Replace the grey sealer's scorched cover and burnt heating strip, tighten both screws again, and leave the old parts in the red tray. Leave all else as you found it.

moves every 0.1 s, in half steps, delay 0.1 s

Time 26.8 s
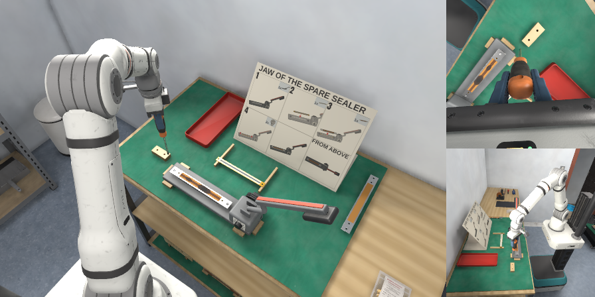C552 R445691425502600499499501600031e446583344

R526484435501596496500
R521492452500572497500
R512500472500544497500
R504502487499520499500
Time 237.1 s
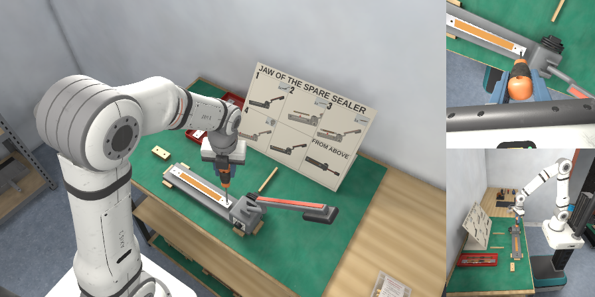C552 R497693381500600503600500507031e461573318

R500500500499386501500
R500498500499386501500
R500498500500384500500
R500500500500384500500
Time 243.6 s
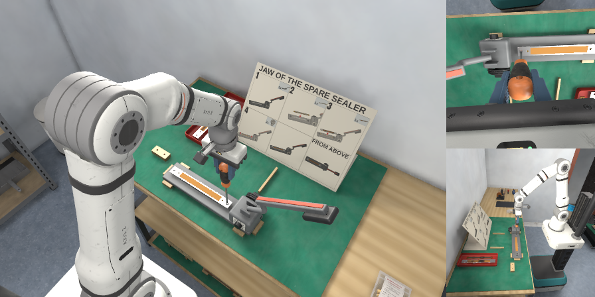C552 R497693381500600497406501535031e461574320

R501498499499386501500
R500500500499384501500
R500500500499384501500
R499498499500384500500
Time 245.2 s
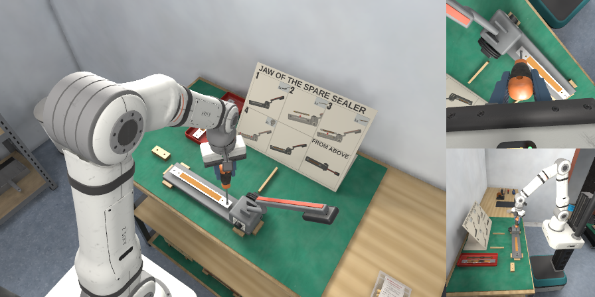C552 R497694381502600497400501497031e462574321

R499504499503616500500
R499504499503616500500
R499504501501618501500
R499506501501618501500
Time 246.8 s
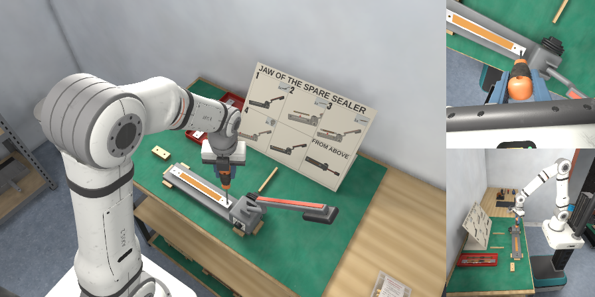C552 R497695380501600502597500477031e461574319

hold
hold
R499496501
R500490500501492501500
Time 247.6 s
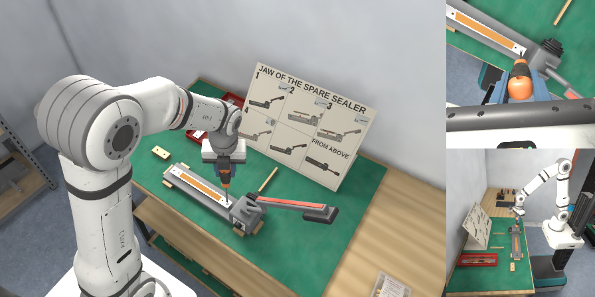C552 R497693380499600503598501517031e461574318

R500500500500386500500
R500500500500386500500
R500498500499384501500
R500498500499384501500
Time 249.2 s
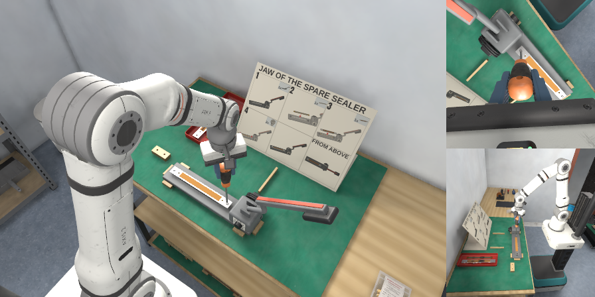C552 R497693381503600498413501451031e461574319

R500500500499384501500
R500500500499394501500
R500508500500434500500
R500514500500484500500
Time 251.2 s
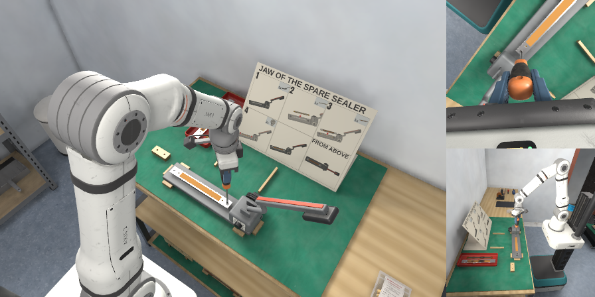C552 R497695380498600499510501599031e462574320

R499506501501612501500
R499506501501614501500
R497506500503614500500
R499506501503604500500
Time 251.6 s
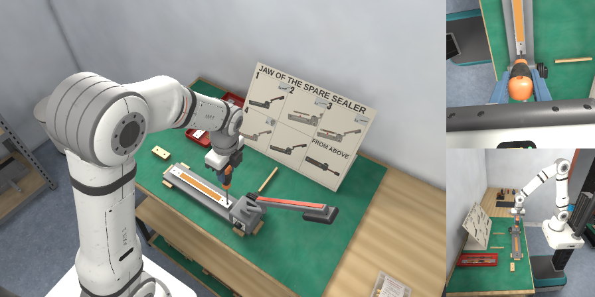C552 R497695380498600501574501567031e462574320

R499506501501566501500
R500506500501526501500
hold
hold
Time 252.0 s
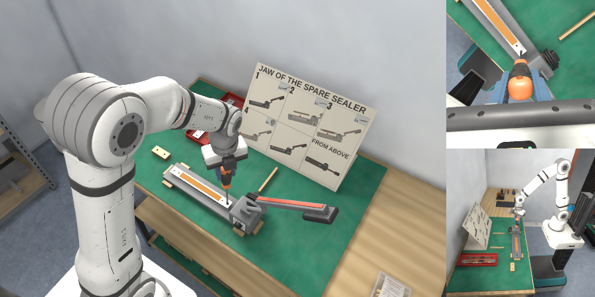C552 R497695380499600502594500534031e462574319

R499506501501536501500
R499506501501570501500
R499506501501582501500
R499506501503578500500
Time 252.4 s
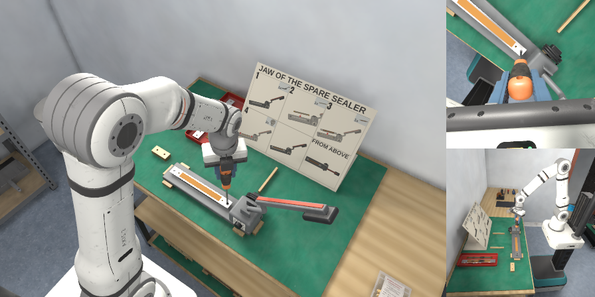C552 R497695380500600502600500502031e461574319

R499506501503552500500
hold
hold
R499506501501502501500
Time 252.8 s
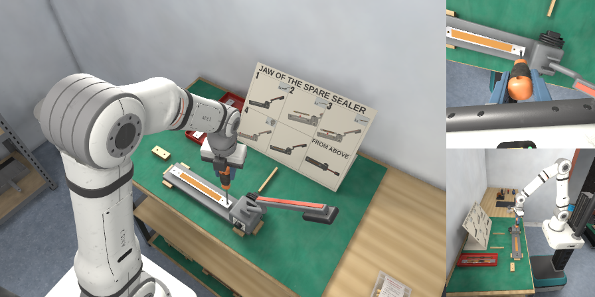C552 R497695380501600502596500473031e461574319

R499504501
R499496501
R499490501501494501500
R499488501501456501500
R500490500501416501500
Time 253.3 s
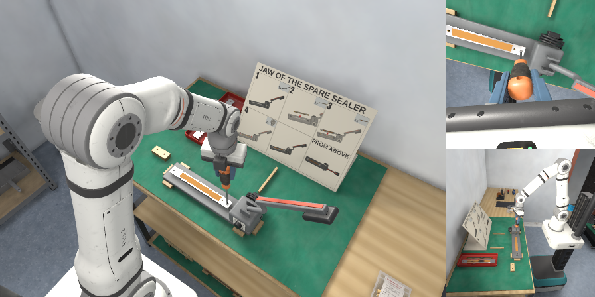C552 R497693381500600503599500486031e461574318

R501498499499396501500
R500500500499392501500
R500500500499392501500
R499498499500390500500
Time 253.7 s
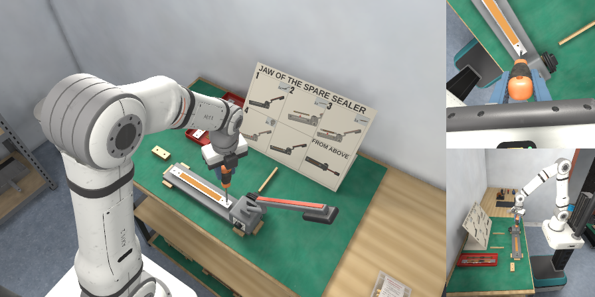C552 R497693381498600501579501561031e461574319

R500498500500390500500
R500500500499400501500
R500508500499438501500
R500516500500484500500
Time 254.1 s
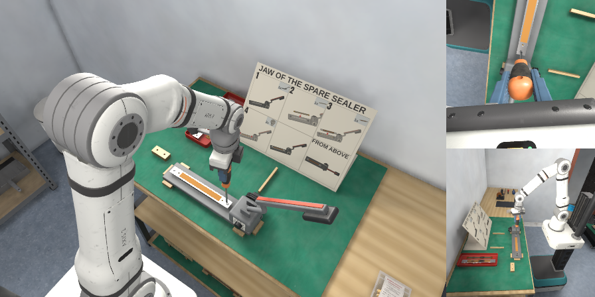C552 R497694381497600500523501597031e462574320

R500512500500534500500
R500512500500572500500
R500512500500592500500
R500512500501596499500
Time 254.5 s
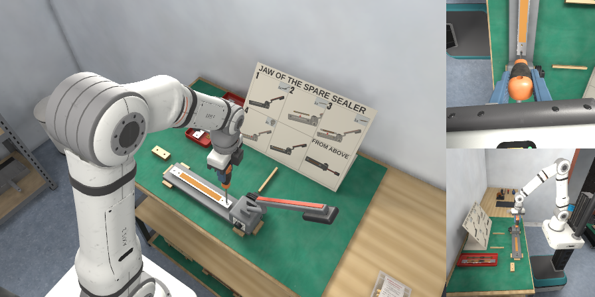C552 R497694381497600501561501579031e462574320

R500512500501596499500
R500512500500588500500
R500512500500556500500
hold
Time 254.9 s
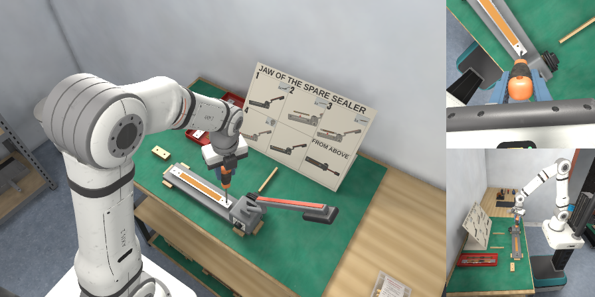C552 R497694381498600502595501531031e462574319

hold
hold
R500494500
R500478500500494500500
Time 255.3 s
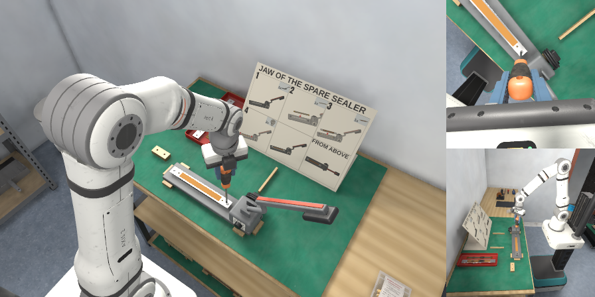C552 R497694381498600502595501531031e461574319

R499468499499456499500
R500470497497414497500
R500482500497394497500
R500490500496390499500
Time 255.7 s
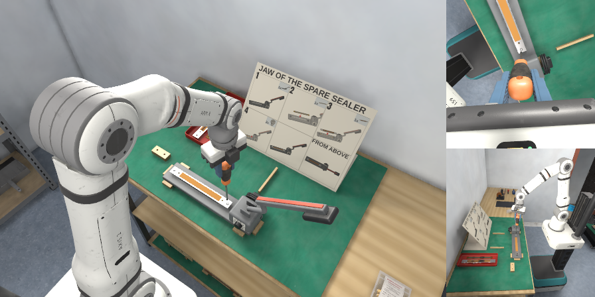C552 R497688380499600500566500575031e459573316

R499494499496390499500
R499494499497390497500
R501496499499390499500
R500496500497390500500
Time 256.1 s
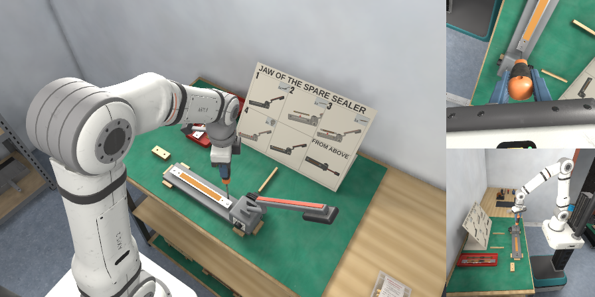C552 R496687380502600499488501599031e459573315

R500498500496390499500
R500498500497390497500
R499498499497390500500
R499498499497390500500
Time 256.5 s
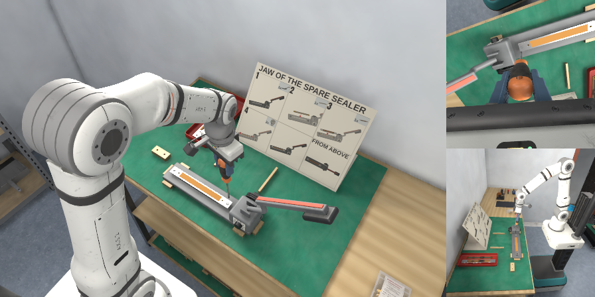C552 R496687380504600499419503558031e458572315

R499500501497390500500
R497500500497388500500
R499500499497388500500
R500500500497390500500
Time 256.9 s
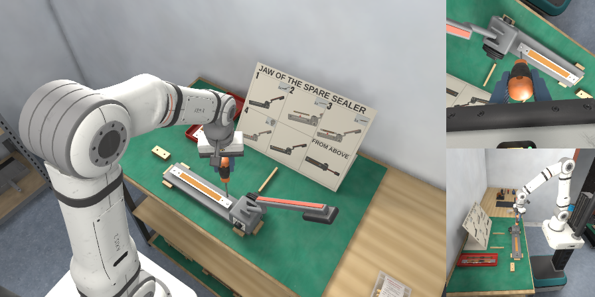C552 R496687380504600501402504479031e458572314

R500500500496390499500
R499500501496390499500
R497500500497390500500
R499502499497390500500
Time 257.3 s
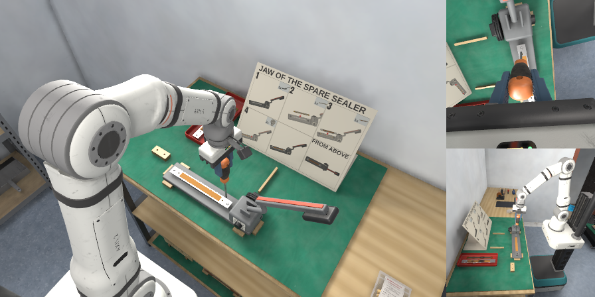C552 R496687380503600502450503414031e458572314

R499502499496390499500
R499504501496394499500
R499506501497420500500
R500506500499452501500
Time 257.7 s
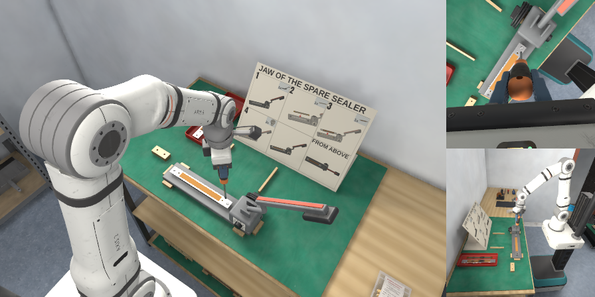C552 R495688380503600502525501403031e458572315

R500504497500478500500
hold
hold
hold
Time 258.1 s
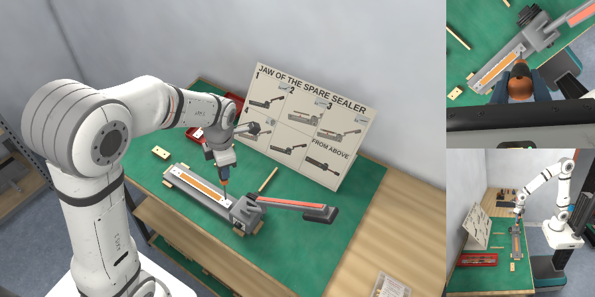C552 R495689380503600502530501405031e458572315

R504508501500524500500
R510516502500548500500
R507520502500556500500
R503518500500548500500
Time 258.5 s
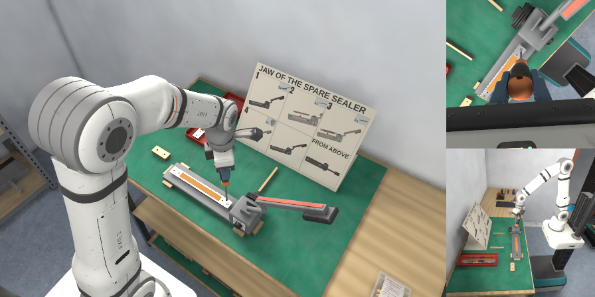C552 R497692380503600501503501400031e460573317

R499522499500528500500
R500524500500516500500
R501514501500540500500
R500508500500574500500
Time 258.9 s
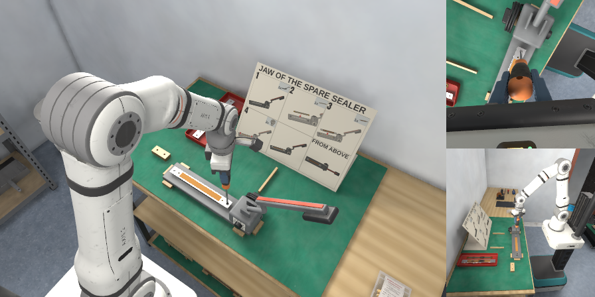C552 R497695380503600500470501404031e461574320

R500508500500590500500
R500508500500592500500
R499508499501594499500
R499508499500588500500
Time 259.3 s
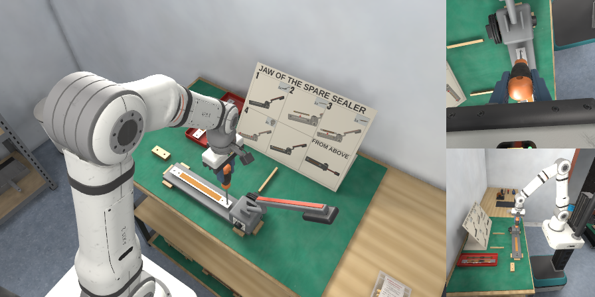C552 R497695380503600498422501438031e461574320

R500508500500556500500
hold
R499508499500506500500
hold
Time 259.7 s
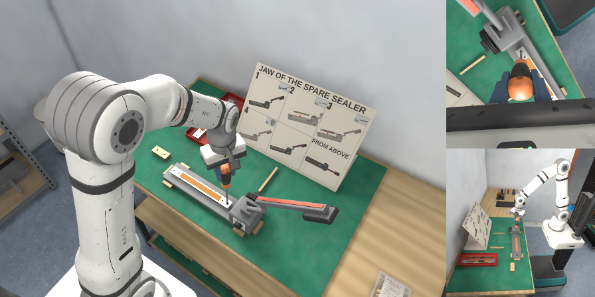C552 R497695380503600498409501458031e461574321

hold
R500506500499536501500
R500506500500570500500
R501504499500582500500
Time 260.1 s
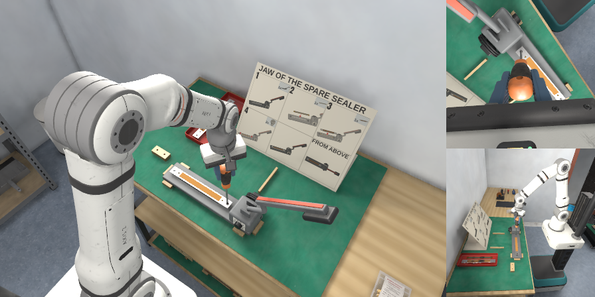C552 R497695381502600497402501481031e462574321

R500504497500578500500
R500504500500550500500
R499504499500520500500
hold
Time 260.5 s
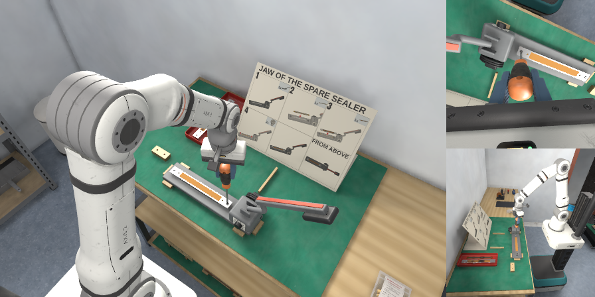C552 R497695380501600497401502517031e462574321

hold
R500504500499494501500
R500500500499486501500
R500490500499488501500
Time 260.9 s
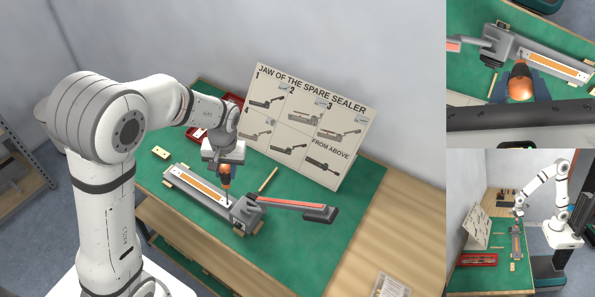C552 R497695380501600497401501512031e462574321

R494476503499488501500
R470466518500462500500
R443468539500428500500
R426478553499410499500
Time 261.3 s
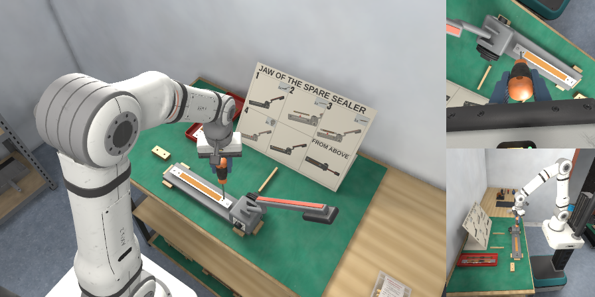C552 R490689384502600497402501482031e458573319

R420488558500406500500
R416494557500404500500
R414494558501404501500
R413498559500404503500
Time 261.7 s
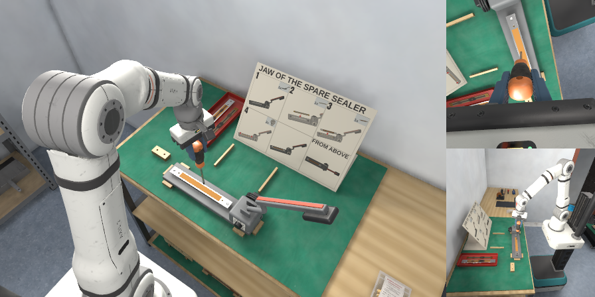C552 R472687397504600499438502422031e453574323

R414500561499404501500
R413502559499406501500
R416504557499412501500
R437506541500434503500
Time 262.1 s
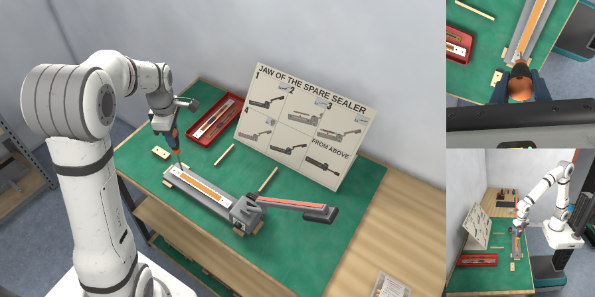C552 R451688411504600501510500400031e448577331

R464508523500460503500
R487504510500482503500
hold
R500500500
